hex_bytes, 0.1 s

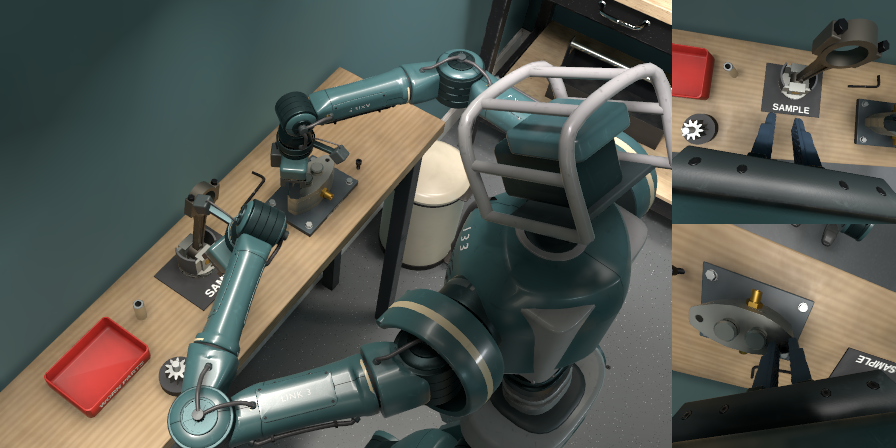R -29 1238 977, -1 100 0, -6 0 -100, 14. L -146 1163 768, -36 88 31, 66 0 75, 22. Base. Camera 1320, 3 81 58, 100 -4 0

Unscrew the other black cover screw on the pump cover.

800800800804802AD7C14800800800800800800CC2800800800
